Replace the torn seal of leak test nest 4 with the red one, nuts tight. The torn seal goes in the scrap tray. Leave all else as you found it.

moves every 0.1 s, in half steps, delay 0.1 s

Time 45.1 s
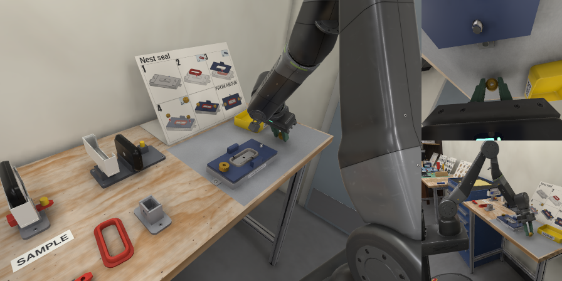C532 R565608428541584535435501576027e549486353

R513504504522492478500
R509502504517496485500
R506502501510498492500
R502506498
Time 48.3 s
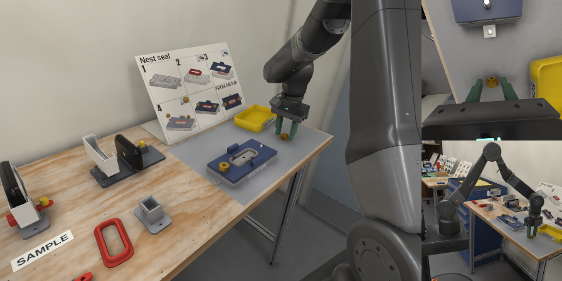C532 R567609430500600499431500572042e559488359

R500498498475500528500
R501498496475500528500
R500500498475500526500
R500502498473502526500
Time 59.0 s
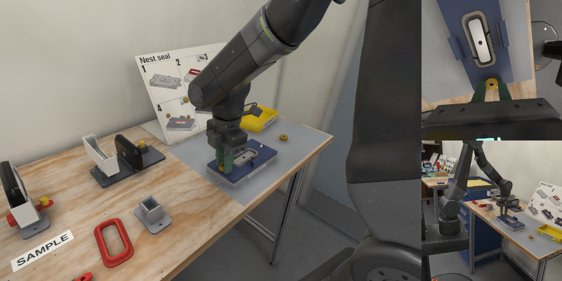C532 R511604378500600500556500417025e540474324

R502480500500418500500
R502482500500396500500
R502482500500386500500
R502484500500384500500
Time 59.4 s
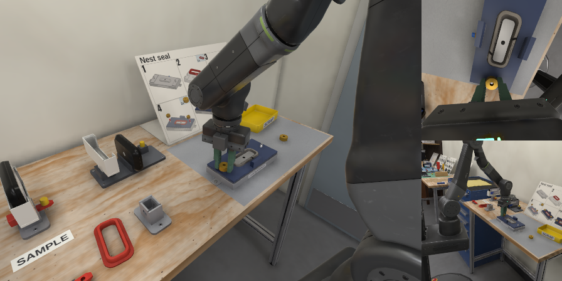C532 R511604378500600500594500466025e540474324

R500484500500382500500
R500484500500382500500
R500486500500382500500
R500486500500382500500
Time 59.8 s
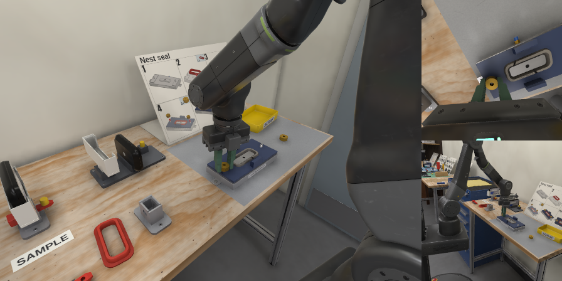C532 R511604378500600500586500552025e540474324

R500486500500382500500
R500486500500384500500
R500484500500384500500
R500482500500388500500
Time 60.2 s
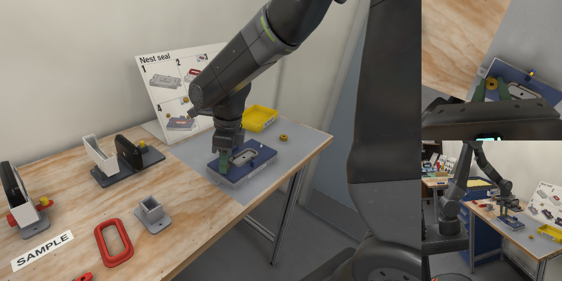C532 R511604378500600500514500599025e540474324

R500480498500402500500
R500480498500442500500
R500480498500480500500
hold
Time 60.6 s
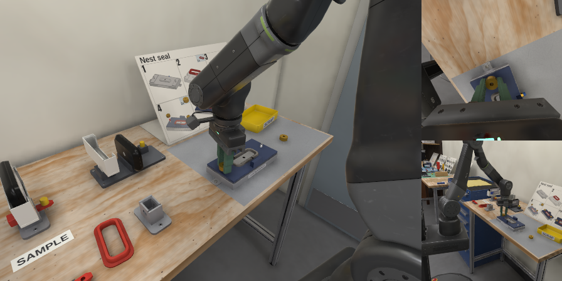C532 R511604378500600500458500591025e540474324

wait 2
R500480498500492500500
R500482498500456500500
R500484498500414500500
R500484498500392500500
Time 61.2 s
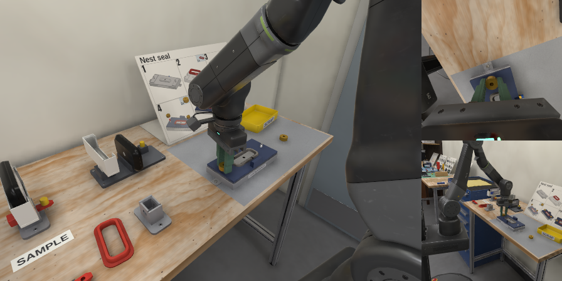C532 R511604378500600500445500583025e540474324

R500486498500386500500
R500488498500384500500
R500488498500384500500
R500490498500386500500
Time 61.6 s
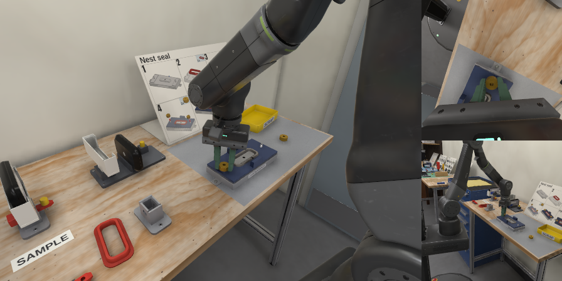C532 R511604378500600500403500525025e540475324

R500490498500398500500
R500492498500438500500
hold
hold
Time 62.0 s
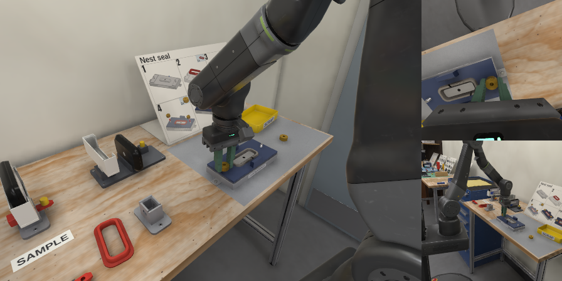C532 R511604378500600500415500447025e540475324

R500492498500500500500
R500492498500500500510
R500492498500500500509
hold
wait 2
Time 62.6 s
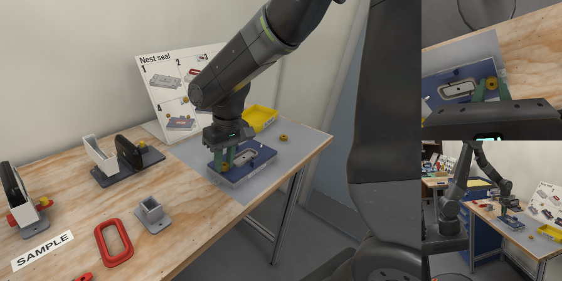C532 R511603378500600500416500446034e540475324

hold
R502500498500506500500
R502500498500544500500
R502498498500586500500
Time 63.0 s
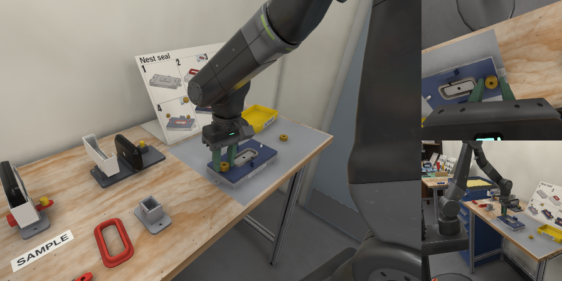C532 R511603378500600500413500451034e540474324

R502498498500608500500
R502498498500614500500
R502500498500616500500
R500500498500618500500
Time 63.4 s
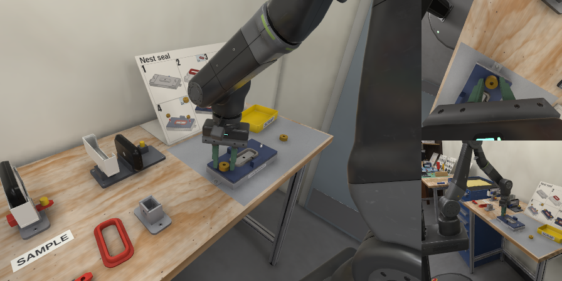C532 R511603378500600500405500530034e540474324

R500498498500618500500
R500498500500618500500
R502498500500618500500
R502500498500618500500
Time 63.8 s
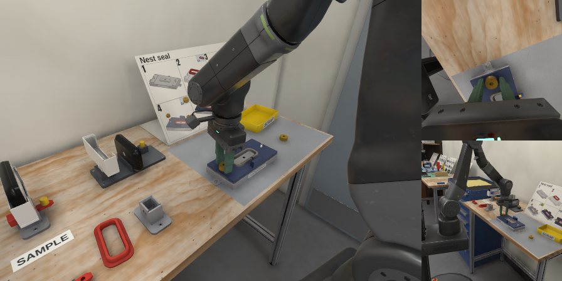C532 R511603378500600500464500593034e540474324

R500498498500616500500
R500498498500616500500
R500498500500618500500
R500500500500618500500
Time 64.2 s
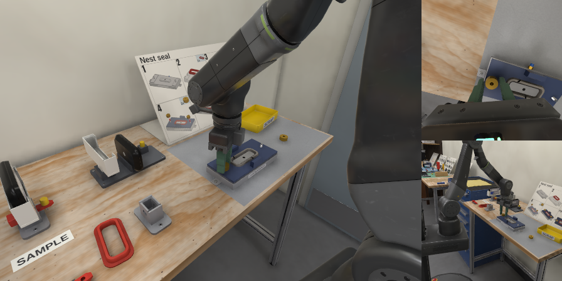C532 R511603378500600500539500592034e540474324

R502500498500618500500
R502498498500616500500
R500498498500612500500
R500498500500602500500
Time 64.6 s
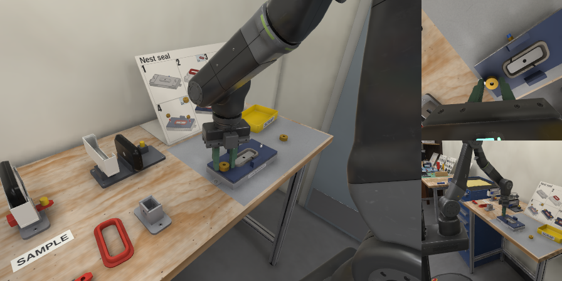C532 R511603378500600500599500517034e540474324

R500498500500562500500
hold
R502500498500502500500
hold
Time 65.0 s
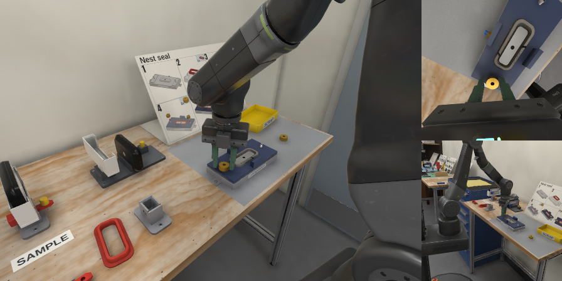C532 R511603378500600500598500479034e540474324

R502500498502500500466
R500498498
R500498498500500500500
hold
hold
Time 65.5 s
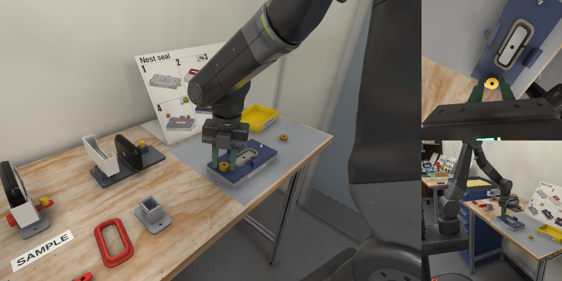C532 R511603378500600500598500479034e540474324

hold
R500498500500494500500
R500498500500468500500
R500498500500436500500
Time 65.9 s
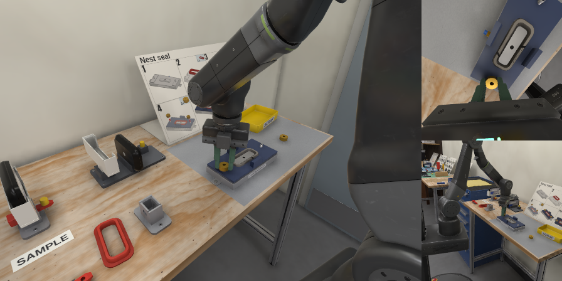C532 R511603378500600500598500480025e540474324

R500498500500408500500
R500498500500392500500
R500498500500384500500
R500500500500382500500
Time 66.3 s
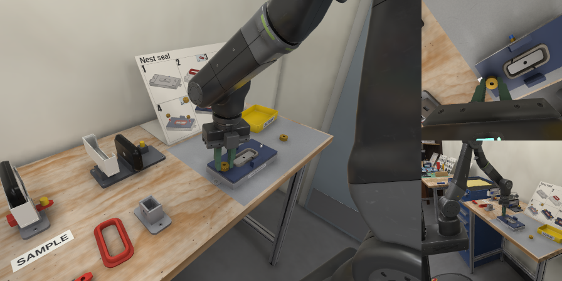C532 R511603378500600500591500543025e540474324

R500500500500382500500
R500500500500382500500
R500500500500382500500
R500500500498384500500
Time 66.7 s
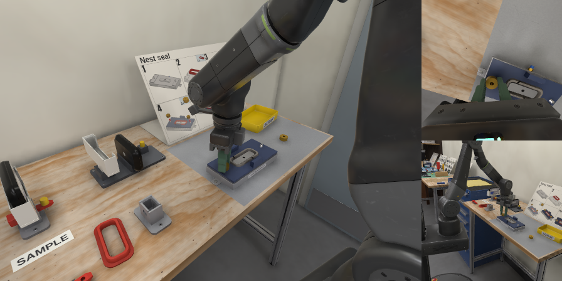C532 R511603378500600500523500597025e540474324

R500500500498384500500
R500500500500382500500
R500500498500382500500
R500500498500382500500
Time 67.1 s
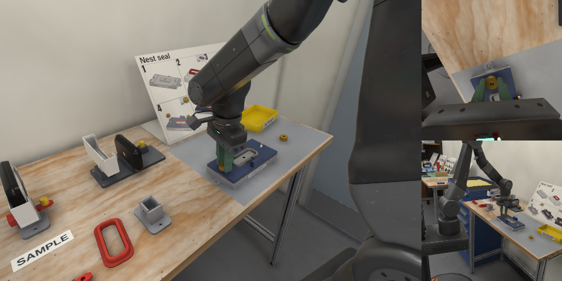C532 R511603378500600500439500579025e540474324

R502498498498382500500
R502496500498386500500
R502494500500400500500
R500492498500420500500
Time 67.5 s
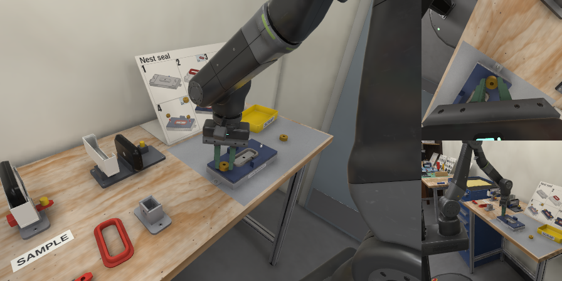C532 R511603378500600500400500504025e540474324

R500490498500454500500
R500490498500484500500
hold
hold
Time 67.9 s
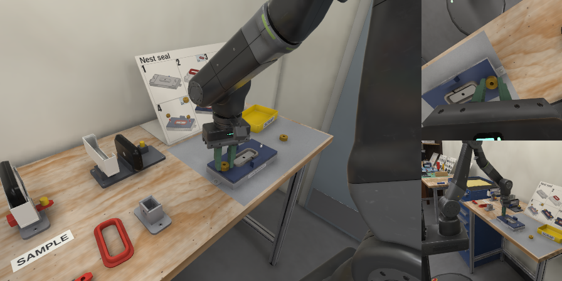C532 R511602378500600500406500466025e540474324

hold
R500492500500496500500
R500496500500476500500
R500500500500458500500
R500500498500468500500
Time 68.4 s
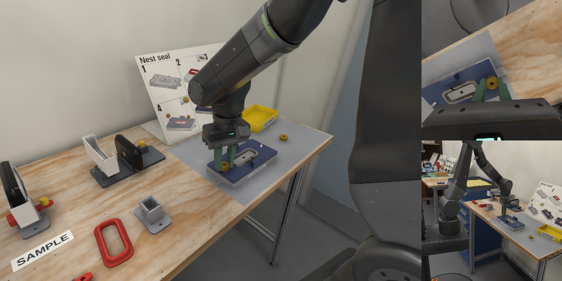C532 R511602378500600500411500455025e540474324

R500500498500488500500
hold
hold
R500500498500500500510
R500500498500500500509
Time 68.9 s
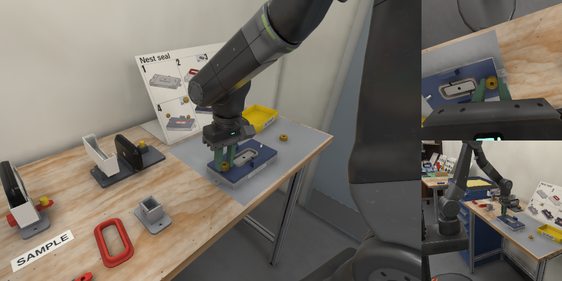C532 R511602378500600500416500446025e540474324

hold
hold
R502500500500516500500
R502500500500548500500
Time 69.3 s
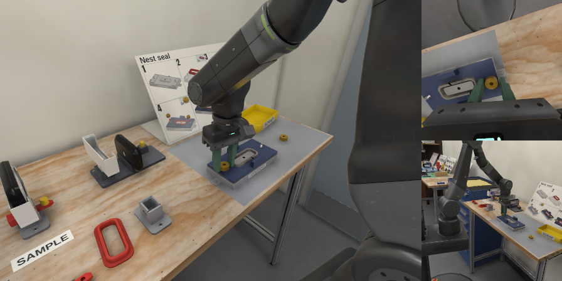C532 R511603378500600500415500447034e540474324

R502500498500580500500
R502498498500602500500
R500498498500614500500
R500498500500618500500
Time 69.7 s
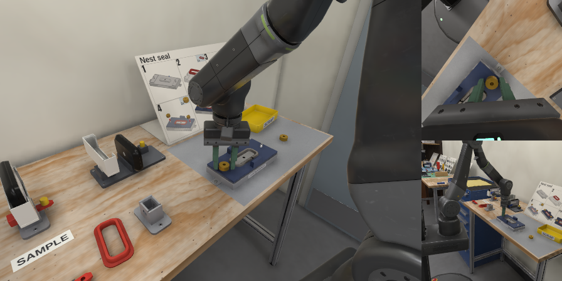C532 R511603378500600500400500509034e540474324

R500500500500618500500
R502500498500616500500
R502500498500616500500
R500498498500618500500
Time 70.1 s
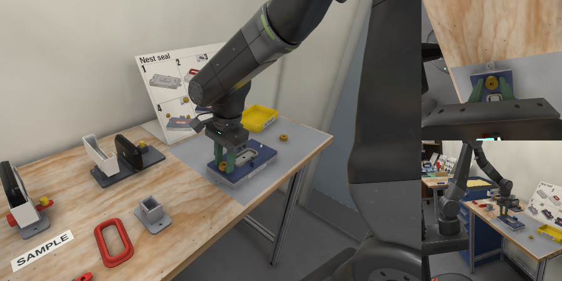C532 R511603378500600500444500583034e540474324

R500498500500618500500
R500498500500618500500
R502500498500618500500
R502500498500616500500
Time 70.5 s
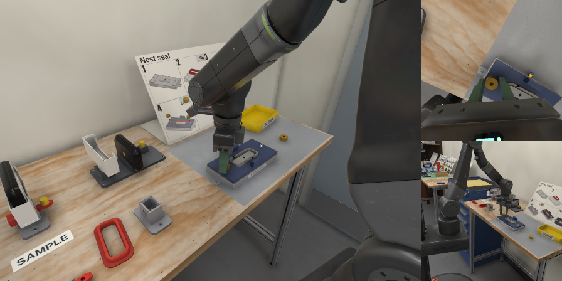C532 R511603378499600500530500595034e540474324

R500498500500616500500
R500498500500618500500
R500500498500618500500
R500500498500618500500
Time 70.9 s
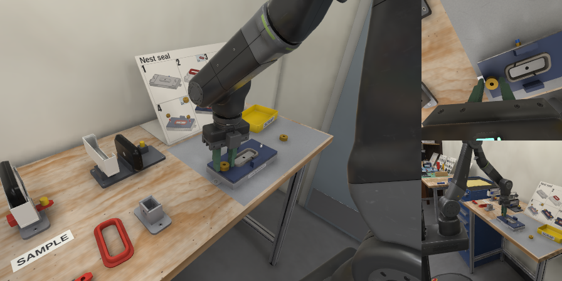C532 R511603378500600500593500537034e540474324

R500498498500618500500
R502498500500616500500
R502500500500616500500
R500500498500618500500
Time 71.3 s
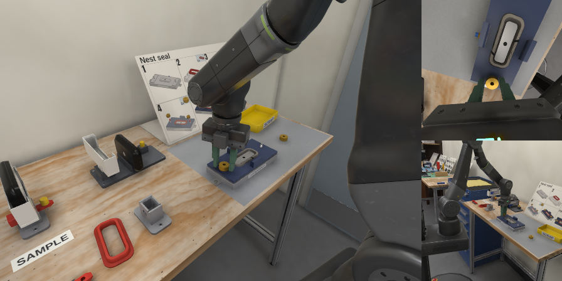C532 R511603378500600500587500451034e540474324

R500498498500618500500
R502498498502618500500
R502500500502608500500
R500500498500592500500
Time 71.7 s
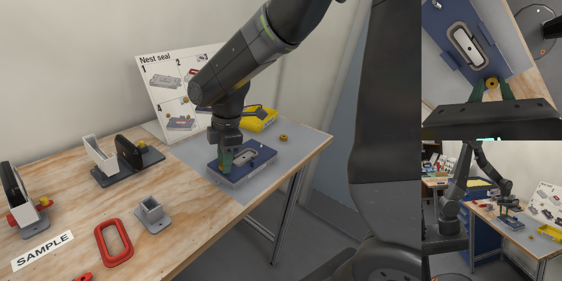C532 R511603378500600500517500401034e540474324

R500498500500564500500
R500498500500530500500
hold
R502500498
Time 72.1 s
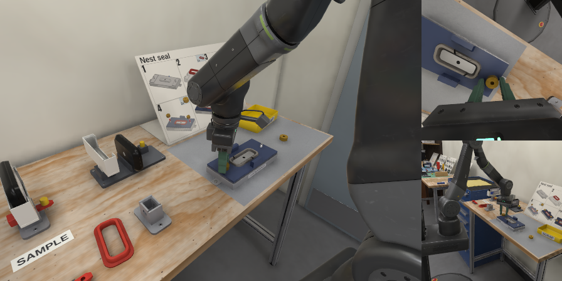C532 R511603378500600500478500402034e540474324

hold
hold
R500498498500498500466
hold
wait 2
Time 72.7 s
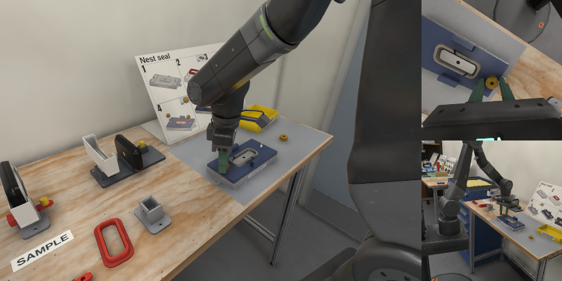C532 R511603378501600500479500402033e540474324

R502500500502494500500
R502500500500462500500
R502500500500424500500
R502500500500398500500
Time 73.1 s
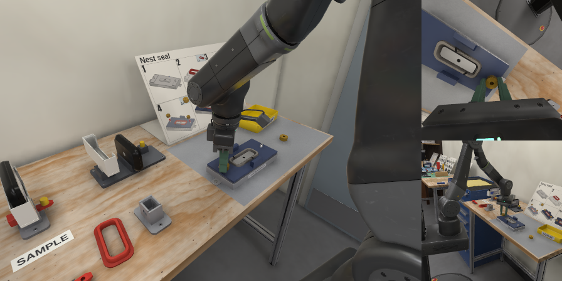C532 R511603378500600500491500400025e540474324

R502500500500386500500
R502500500500382500500
R502500502500382500500
R502500502500382500500
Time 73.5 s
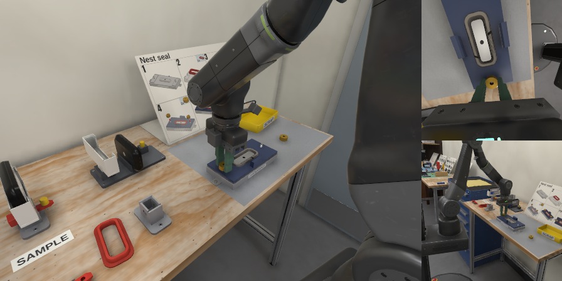C532 R511603377500600500567500426025e540474324

R502500502500382500500
R500500502498382500500
R500500502498382500500
R500500502500382500500
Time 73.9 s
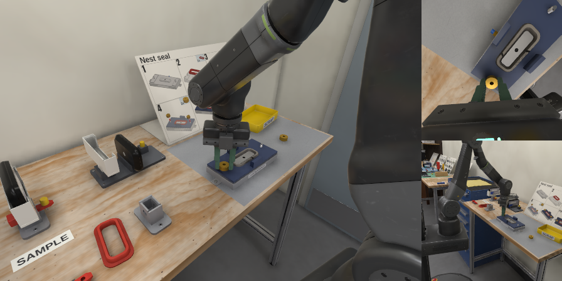C532 R511603377500600500600500505025e540474324

R500500502500380500500
R500500502500380500500
R498500502500382500500
R498500502500382500500
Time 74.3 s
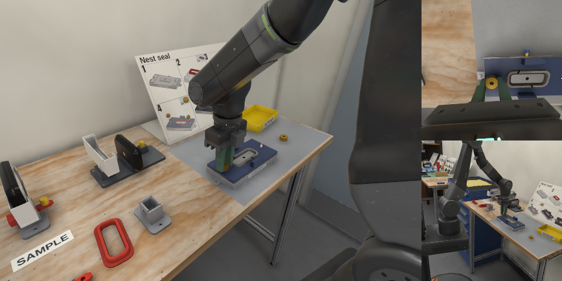C532 R511603378500600500559500581025e540474324

R498500502500382500500
R498500502500382500500
R498500500500382500500
R498500500500380500500
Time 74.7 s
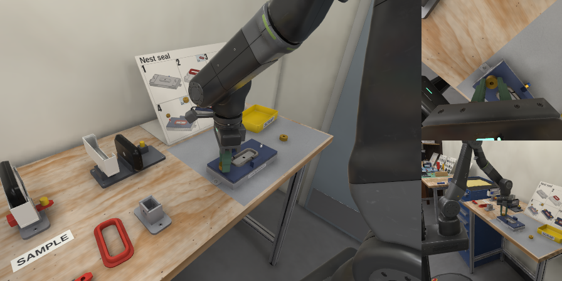C532 R511603378500600500474500597025e540474324

R498500500500380500500
R498498500500382500500
R498496500500384500500
R498494498500392500500
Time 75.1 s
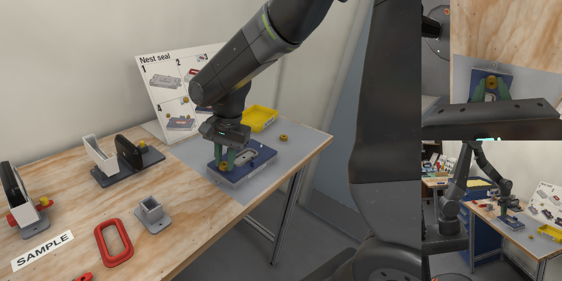C532 R511602378500600500409500541025e540474324

R500492498500406500500
R500492498500444500500
hold
R500492498500498500500
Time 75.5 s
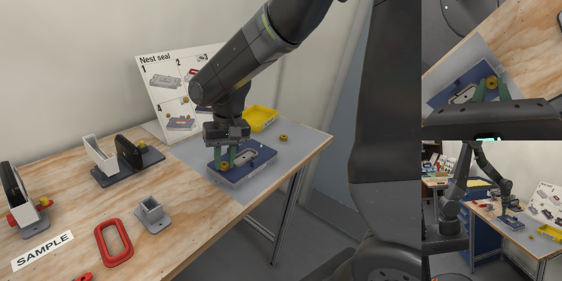C532 R511602378500600500403500477025e540474324

hold
R500492498500500500510
R500492498500500500509
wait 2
R500496498500504500500
